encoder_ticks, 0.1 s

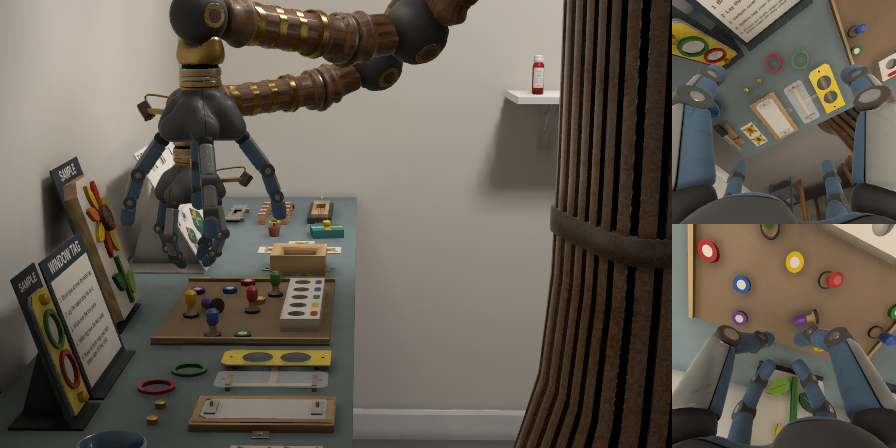R joints 55 31 -80 78 31 -85 -32, 648 -297 907, 0 0 -100, 62 79 0, 46, tips 0 -32 179, 32 0 179, 0 33 179, -33 0 179. L joints -59 46 84 95 -47 -98 59, 658 164 1078, 0 0 -100, 0 -100 0, 195, tips 0 110 179, 110 0 179, 0 -110 179, -110 0 179. Torso joints 663. Base. Camera 778 1675 1365, -20 -96 -20, -98 21 0
2673,2406,1143,2934,2399,1082,1683,46,0,-32,179,32,0,179,0,33,179,-33,0,179,1373,2576,3007,3132,1517,937,2723,195,0,110,179,110,0,179,0,-110,179,-110,0,179,663,0,0,2048

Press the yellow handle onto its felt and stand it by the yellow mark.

2620,2422,1134,2917,2417,1097,1647,46,0,-32,179,32,0,179,0,33,179,-33,0,179,1373,2577,3007,3133,1516,936,2723,195,0,110,179,110,0,179,0,-110,179,-110,0,179,662,0,0,2048
